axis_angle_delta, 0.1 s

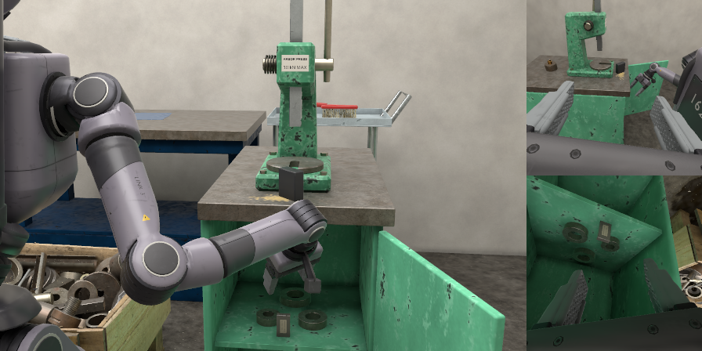R 211 -552 657, 58 19 -79, -53 83 -18, 70. L 332 64 1114, 4 -98 -20, -99 -1 -16, 94. Camera -837 -627 1121, 97 11 -23, 11 -99 0

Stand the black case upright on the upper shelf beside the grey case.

right position: -1.8 -0.4 3.0; rotation: -0.53 -0.16 0.84 10.2; gripper: 7.0
